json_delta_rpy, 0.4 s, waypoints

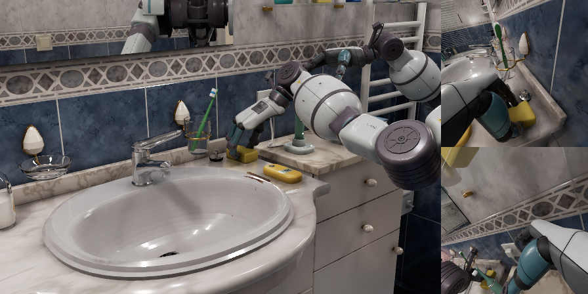R 604 -298 1078, 56 67 -49, 78 -62 5, 119, tips 21 -14 152, 30 130 154, 6 130 155. L 835 -81 896, 24 -25 -94, -71 -71 0, 39, tips 22 -28 153, 30 -86 155, 6 -88 154. Camera 724 1260 1312, 12 -95 -29, -99 -12 -2

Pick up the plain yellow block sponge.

{"right": {"position": {"x": -0.1, "y": 0.0, "z": 0.1}}, "left": {"position": {"x": -2.7, "y": 1.5, "z": 8.2}, "rotation": {"roll": 0.0, "pitch": 0.0, "yaw": 0.5}, "grip": 0.06, "thumb": {"thumb_x": 0.3, "thumb_y": -17.3, "thumb_z": -3.3}, "index": {"index_x": 0.1, "index_y": 12.8, "index_z": -3.0}, "middle": {"middle_x": 0.0, "middle_y": 8.8, "middle_z": -1.8}}}
